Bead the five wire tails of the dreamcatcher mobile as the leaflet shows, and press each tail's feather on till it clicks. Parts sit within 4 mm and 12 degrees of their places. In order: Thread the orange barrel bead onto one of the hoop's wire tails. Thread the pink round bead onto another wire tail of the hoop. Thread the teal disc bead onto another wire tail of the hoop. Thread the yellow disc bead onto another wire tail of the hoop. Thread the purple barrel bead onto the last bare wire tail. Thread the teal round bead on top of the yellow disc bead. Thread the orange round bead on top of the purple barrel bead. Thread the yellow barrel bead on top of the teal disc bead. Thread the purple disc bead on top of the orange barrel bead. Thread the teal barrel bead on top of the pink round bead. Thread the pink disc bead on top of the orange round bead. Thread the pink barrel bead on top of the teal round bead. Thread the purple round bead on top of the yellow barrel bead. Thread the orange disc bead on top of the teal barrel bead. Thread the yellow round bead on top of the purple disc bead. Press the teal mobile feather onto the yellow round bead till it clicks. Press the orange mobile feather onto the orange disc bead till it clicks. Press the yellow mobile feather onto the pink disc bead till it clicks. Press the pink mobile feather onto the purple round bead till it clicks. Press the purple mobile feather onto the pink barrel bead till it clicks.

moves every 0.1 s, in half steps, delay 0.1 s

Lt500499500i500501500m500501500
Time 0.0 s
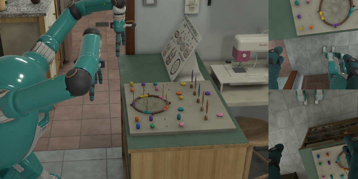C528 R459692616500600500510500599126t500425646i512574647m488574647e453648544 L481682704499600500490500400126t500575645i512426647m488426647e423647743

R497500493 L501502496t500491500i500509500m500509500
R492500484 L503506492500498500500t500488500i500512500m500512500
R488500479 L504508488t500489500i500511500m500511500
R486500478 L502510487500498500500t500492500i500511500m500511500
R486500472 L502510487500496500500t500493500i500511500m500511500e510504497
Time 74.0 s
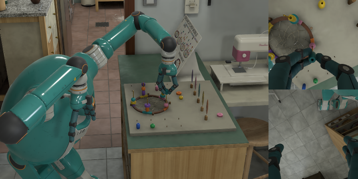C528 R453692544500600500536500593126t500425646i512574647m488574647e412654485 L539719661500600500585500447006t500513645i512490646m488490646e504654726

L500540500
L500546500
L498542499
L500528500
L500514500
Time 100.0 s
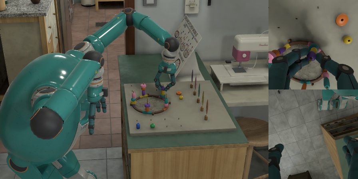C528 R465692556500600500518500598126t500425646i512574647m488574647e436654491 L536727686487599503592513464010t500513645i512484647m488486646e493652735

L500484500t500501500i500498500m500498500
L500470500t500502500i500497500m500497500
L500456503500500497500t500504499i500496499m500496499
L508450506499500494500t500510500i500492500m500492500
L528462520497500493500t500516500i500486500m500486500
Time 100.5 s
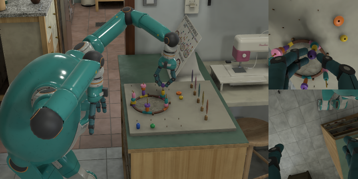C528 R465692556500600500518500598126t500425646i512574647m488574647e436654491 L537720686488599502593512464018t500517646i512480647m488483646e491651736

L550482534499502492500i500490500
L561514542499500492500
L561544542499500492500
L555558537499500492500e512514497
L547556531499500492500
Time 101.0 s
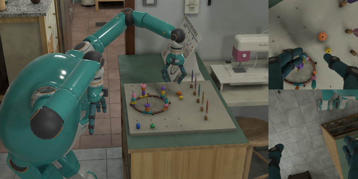C528 R465692556500600500518500598126t500425646i512574647m488574647e436654491 L550723695495600501593505464045t500532646i512469647m488470646e492653737

L532546521499500492500
L519536514
L510518507
L503506502500500497500
hold
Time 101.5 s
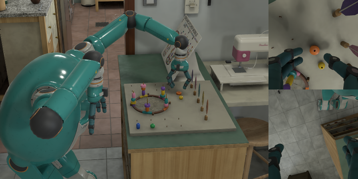C528 R465692556500600500518500598126t500425646i512574647m488574647e436654491 L557732700499600500593501464045t500532646i512469647m488470646e494656736

hold
L502522497t500495500i500505500m500504500
L505542496t500494500m500505500
L504542498t500494500i500505500
L501530498t500494500i500505500m500505500
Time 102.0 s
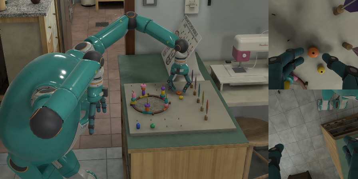C528 R465692556500600500518500598126t500425646i512574647m488574647e436654491 L557737699500600500593500463037t500527646i512473647m488473646e495657736

L500518500t500494500i500505500m500505500
L500510500t500494500i500505500m500505500
Lt500494500i500505500m500505500
Lt500494500i500505500m500505500
Lt500494500i500505500m500505500
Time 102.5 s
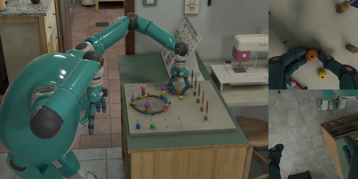C528 R465692556500600500518500598126t500425646i512574647m488574647e436654491 L557740699500600500593500464023t500518646i512477647m488480646e496658735

Lt500494500i500506500m500505500
L503498500t500500499m500499500
L500490500i500507499
L500478500t500495498i500502499m500503499
L498466496t500489497i500503498m500506498
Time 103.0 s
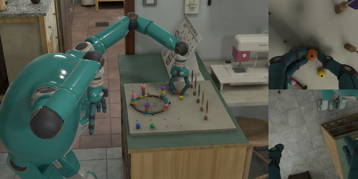C528 R465693556500600500518500598126t500425646i512574647m488574647e436654491 L557739699500600500593500464021t500518646i512479647m488481647e496658735

L491458481t500490498e495482496
L480456463i500505498e496476492
L466454438i500507498m500507498
L457450419t500492497
L453452412
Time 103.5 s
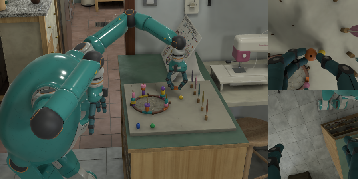C528 R465692556500600500518500598126t500425646i512574647m488574647e436654491 L552727689501600500593499464018t500515646i512477647m488481647e494654735

L451456410500500503500
L451462410
L455468416e515470462
L464482434i500507498
L474494454t500491496m500508498
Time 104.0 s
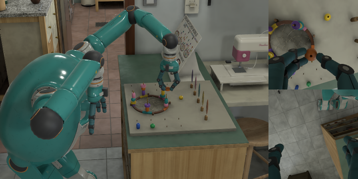C528 R465692556500600500518500598126t500425646i512574647m488574647e436654491 L540717665500600500593500464018t500515646i512477647m488481647e498647727

L488502476
hold
Li500508498
hold
hold
L503502500499500502500m500509497
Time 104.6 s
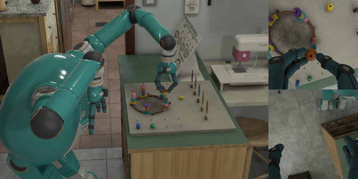C528 R465692556500600500518500598126t500425646i512574647m488574647e436654491 L538717661500600500593500464018t500514646i512478647m488482647e499645723

L507504497498500503500t500490496
L507506497498500503500
L506506499498500503500
L503510500
L500514500
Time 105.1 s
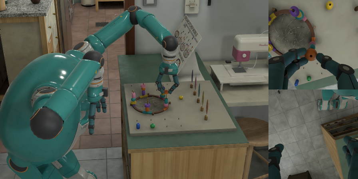C528 R465692556500600500518500598126t500425646i512574647m488574647e436654491 L539718661497600498593502464018t500514646i512478647m488482647e500646723

L500522500
L500526500
L500526500
L500520500
L500512500
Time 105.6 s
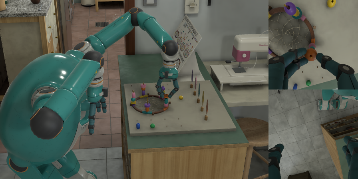C528 R465692556500600500518500598126t500425646i512574647m488574647e436654491 L539724661497600498593502464018t500514646i512478647m488482647e501648723

hold
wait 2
L500498500t500495498i500504499m500505498
L500496500t500501500i500501500m500501500
L500486500t500501500i500498500m500498500
L502476501t500502500i500497500m500497500
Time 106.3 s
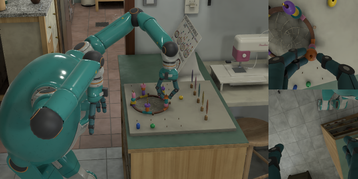C528 R465692556500600500518500598126t500425646i512574647m488574647e436654491 L539725661497600498593502464019t500515646i512477647m488482647e502648723

L507464507t500503500i500496500m500496500
L514462518t500511500i500493500m500492500e488486506
L531482540501500498500t500511500
L547510558i500498500m500496500
L552534568501500498500i500502500
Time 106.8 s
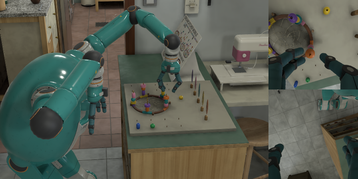C528 R465692556500600500518500598126t500425646i512574647m488574647e436654491 L543717665498600498593501464035t500525646i512471647m488474647e499646725

L553544566502500497500
L548548560
L543544553
L534536542501500498500
L523524529
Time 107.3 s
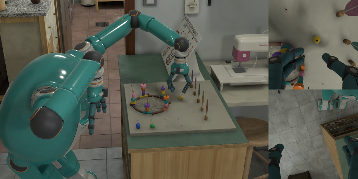C528 R465692556500600500518500598126t500425646i512574647m488574647e436654491 L556728682499600499593501463039t500528646i512472647m488473647e500654728

L512512514
L503504502500500497500
hold
hold
L503522500t500494500i500505500m500505500e505500494
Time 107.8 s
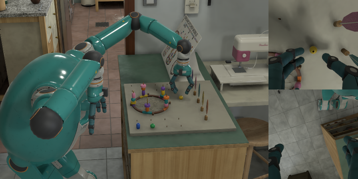C528 R465692556500600500518500598126t500425646i512574647m488574647e436654491 L559732686500600500593500463039t500528646i512472647m488473647e500655729

L503542500i500506500m500506500
L503540500t500494500i500506500m500506500
L501528498t500494500i500506500m500506500
L500516500t500494500i500506500m500506500
L500508500t500494500i500506500m500506500
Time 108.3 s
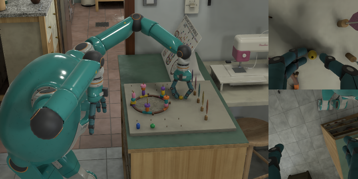C528 R465692556500600500518500598126t500425646i512574647m488574647e436654491 L559739686500600500593500463025t500521646i512479647m488479647e502657728

Lt500494500i500506500m500506500
Lt500494500i500506500m500506500
Li500507499m500506499
Lt500499499i500508499m500501499
L500498500t500495497i500504498m500504498
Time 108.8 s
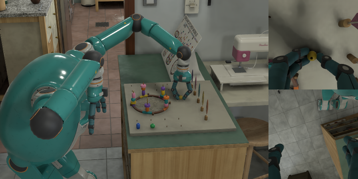C528 R465692556500600500518500598126t500425646i512574647m488574647e436654491 L559740686500600500593500463013t500515647i512484648m488486648e502657728

L500490500t500491496i500506497m500506497
L500478500t500489496i500506497m500507498
L500468497t500491497i500505498m500506498
L487458488
L469450478t500493497i500506498
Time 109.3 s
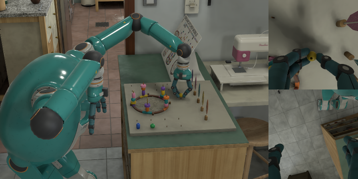C528 R465692556500600500518500598126t500425646i512574647m488574647e436654491 L559736686500600500593500463011t500514646i512485647m488486647e501656728

L448442462
L433442449502500501500
L422448441t500492497m500507498e484466498
L415456436t500491497i500507498e486466495
L414468435t500490496i500508497m500508497e493472490
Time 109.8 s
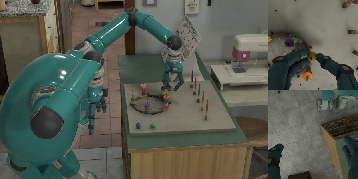C528 R465692556500600500518500598126t500425646i512574647m488574647e436654491 L545721674500600500593500463011t500514646i512485647m488486647e497649730

L412480434
L415488436
L419494438
L435500450
L454502464
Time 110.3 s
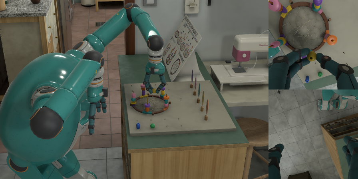C528 R465692556500600500518500598126t500425646i512574647m488574647e436654491 L522716657501600500593499464010t500513646i512485647m488487647e497643725

L476502482
hold
hold
hold
L502510494509500509500
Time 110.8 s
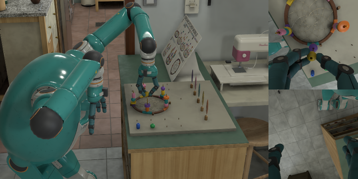C528 R465692557500600500518500598126t500425646i512574647m488574647e436654491 L516716652500600500593500463010t500513646i512485647m488487647e498641722

L503520490518500516500e530494448
L504522491513500512500e524498456
L502518497e510502483
L499524502500500500500
L499532502
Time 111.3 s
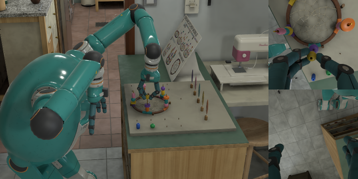C528 R465693556500600500518500598126t500425646i512574647m488574647e436654491 L516720650492599508593510464010t500513646i512485647m488487647e502641715

L500532500
L501526498
L500516500
hold
hold
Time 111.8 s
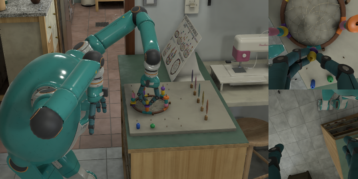C528 R465692556500600500518500598126t500425646i512574647m488574647e436654491 L516727651493599508593510464010t500513646i512485647m488487647e505644714

hold
Lt500495499i500504499m500504499
L500496500t500499500i500501500m500501500
L500484500t500501500i500498500m500498500
L502470501t500502500i500497500m500497500
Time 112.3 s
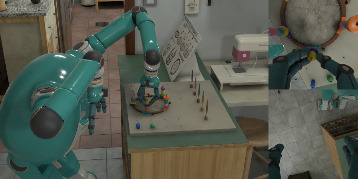C528 R465692556500600500518500598126t500425646i512574647m488574647e436654491 L516727651493599508593510464012t500514646i512485647m488486647e505644714

L506454502500496500500t500504499i500496499m500496499
L514446505498490499500t500508499i500493499m500493499
L535440516498486496500i500495500m500494500e478482516
L560444526498484496500i500497500
L580460533500484497500
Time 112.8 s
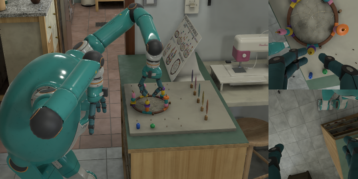C528 R465692556500600500518500598126t500425646i512574647m488574647e436654491 L520715652494600507595508470026t500521645i512478646m488479646e500640717

L589480537500484497500
L594494541498482496500
L594502541498482496500
L595506539498482496500e514514491
L595506539498482496500e516512485
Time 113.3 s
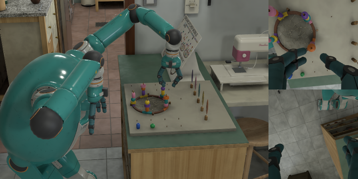C528 R465692556500600500518500598126t500425646i512574647m488574647e436654491 L543709663495600504599505485028t500523645i512478646m488478647e501643719

L595506539496482495500e519514481
L595506539496484495500
L589506537498484496500
L580506533499484494500
L564504527499488494500
